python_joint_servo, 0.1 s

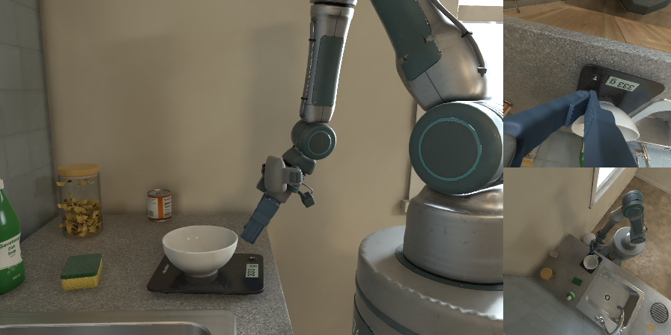R joints 58 27 145 -68 -27 18, 328 -273 70, 52 -2 -86, 8 100 2, 0. Torso joints 288. Camera 366 521 376, -5 -98 -19, -100 5 1
arm.servo_j([1.007, 0.471, 2.522, -1.192, -0.476, 0.308])
arm.gripper.move(0.000)
torso.move(0.288)

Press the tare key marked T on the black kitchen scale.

arm.servo_j([0.997, 0.494, 2.524, -1.163, -0.463, 0.240])
